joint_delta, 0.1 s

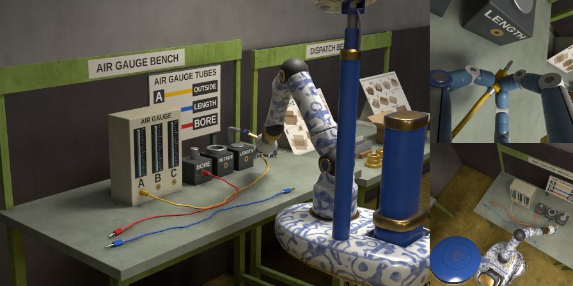R joints 10 34 -18 112 12 -14 64, 605 -300 948, 62 -47 -63, -27 -88 39, 10, tips 0 -18 133, 5 3 131, -14 9 133. Torso joints 526. Base. Camera -986 1685 1671, 66 -71 -26, -73 -68 0

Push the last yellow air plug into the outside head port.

R625475635534358461512490t500506496i496499498m509493492 B500500500
